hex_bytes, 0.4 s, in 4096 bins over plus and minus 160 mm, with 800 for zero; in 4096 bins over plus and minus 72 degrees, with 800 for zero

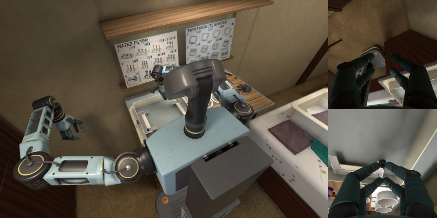R -22 715 820, 20 97 12, -54 0 84, 10, tips 18 -12 131, 19 14 132, -19 9 129, -19 -6 129. L -497 651 471, 18 98 -1, 7 0 100, 33, tips 18 25 131, 19 -25 131, -19 -25 131, -19 25 131. Base. Camera 828, -4 72 70, 100 6 0

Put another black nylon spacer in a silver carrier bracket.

84C82D7F78027F67FBFFF800800800800800800800800800800800800800800800800800800B53800800800800800800800800800800800800800800800
